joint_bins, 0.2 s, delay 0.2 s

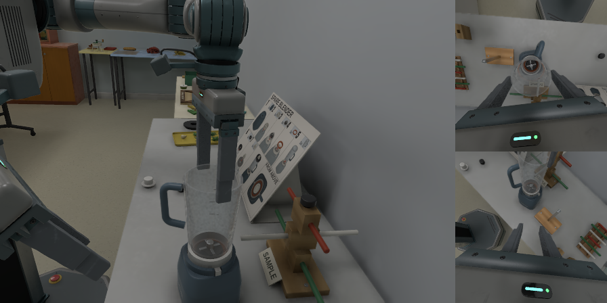R joints 104 80 -113 124 -86 52 -16, 511 -347 274, 28 41 -87, 83 -56 0, 44. L joints 90 -4 -90 69 -90 90 -78, 627 -139 285, 0 0 -100, -49 87 0, 107. Torso joints 788. Base. Camera 709 -597 550, -11 90 -42, 99 15 6

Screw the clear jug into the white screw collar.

128 128 128 128 128 128 128 88 128 128 128 129 128 128 129 195 128 128 128 128
